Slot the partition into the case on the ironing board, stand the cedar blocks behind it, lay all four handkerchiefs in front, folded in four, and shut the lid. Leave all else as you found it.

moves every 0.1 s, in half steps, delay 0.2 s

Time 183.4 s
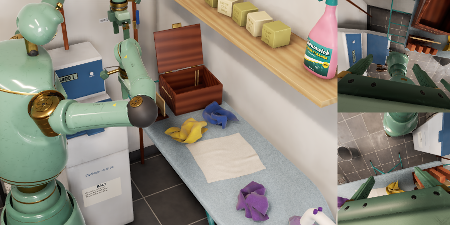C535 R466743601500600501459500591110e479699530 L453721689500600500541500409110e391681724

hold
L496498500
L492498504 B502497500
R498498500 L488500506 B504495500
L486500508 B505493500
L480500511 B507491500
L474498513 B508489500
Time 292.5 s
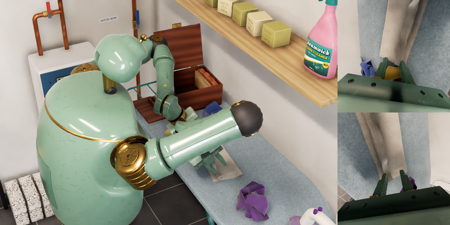C535 R542776556554582518578443526040e548686503 L527777597555582518423558474040e488713656

R504474500493500520500 L502474500495500520500
R504474500493500520505 L504474500495500520505
R502476500494500518500 L502476502494500518500
R502478502494500516504 L502476502494500516503
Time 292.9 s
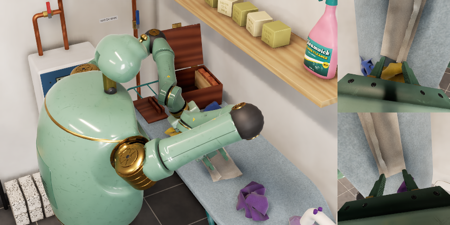C535 R541770556544588514584453528052e547683496 L526771597545588515417547472052e486708657

R502482502496500514500 L502480500494500514500
R502484500496500510500 L502484500496500510500
R500490498498500506500 L500492500498500506500
R500496500
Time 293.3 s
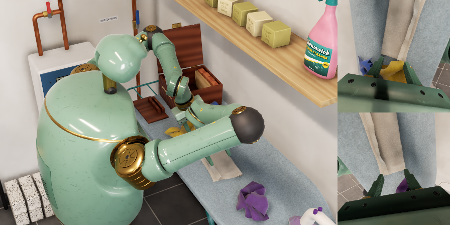C535 R542766556534593512589464529056e547682490 L527767597535593511412536470055e484705658

hold
hold
hold
hold
hold
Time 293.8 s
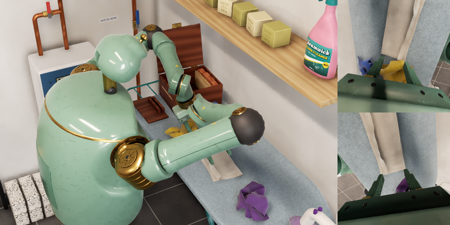C535 R542765556532594511589466530056e547682489 L527766597533594511411535470055e484704658

L498500498
hold
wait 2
R506496490500500504504 L500502490498500504500
R513492480498500510509 L501506480498500508500
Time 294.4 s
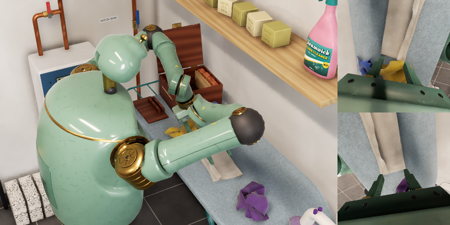C535 R542765556532594511589466530056e547682489 L527766597533594511411535470055e484704658

R519488471498500514500 L503508474498500510500
R519488469498500514506 L505510472496500510500
R521488465498500516500 L505510470496500510500
R525486463498500518508 L505512466496502512497
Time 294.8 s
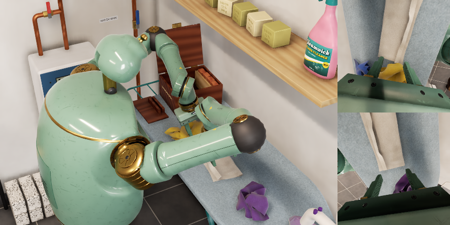C535 R545763552525596510591473530071e546683483 L527768593528596510409529470055e487704655

R529484457499500520500 L505514460494502514500
R531482453499500522508 L505514458494500516500
R531482453499500522500 L507514456494500516500
R531480453499500522508e485506460 L507516456494500516500
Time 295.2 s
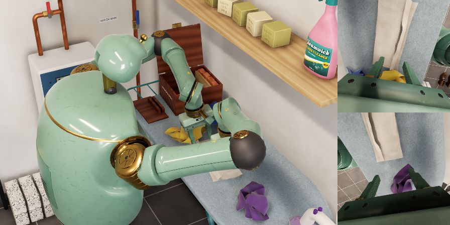C535 R551760543511599510594486531087e545686470 L529771585518598506407519469052e492706650

R531480451500500516500 L507516456494500514500
R531482453504500510506 L505514458494500514497
R527484455506500506500 L503514462494500514500
R525484459508500504505 L503518470496500510500
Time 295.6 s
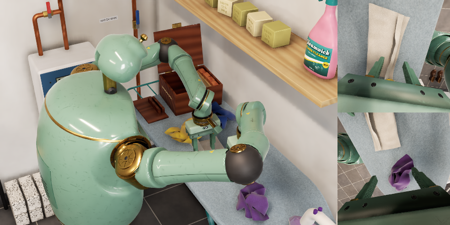C535 R558756533498599510595499531101e541688460 L531774576506600502405507469050e497709641

R523486463508500502500 L502522484498500504500
R521488467508500502505 L498526494
R517488472506500502500e489526472 L498526500
R513490478504500502500e493526478 L498522500
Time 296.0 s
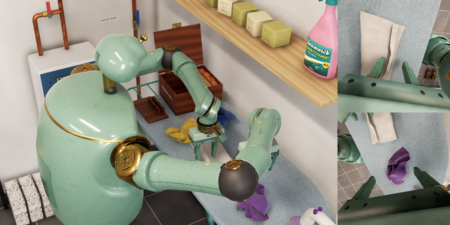C535 R563753525495598517595500531110e537692451 L531779571500600500405500469049e501713635

R510494486e498518488 L500514500
hold
hold
R498500500500500500500
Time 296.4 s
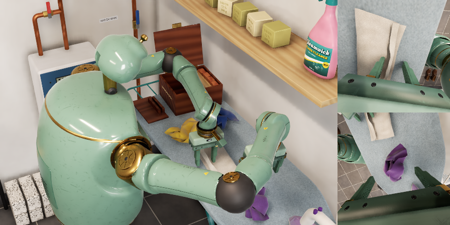C535 R566752521494598520595500531110e535697446 L531783570500600500405500469049e501716635

hold
L494500500
L490500498
L488500498500500502500
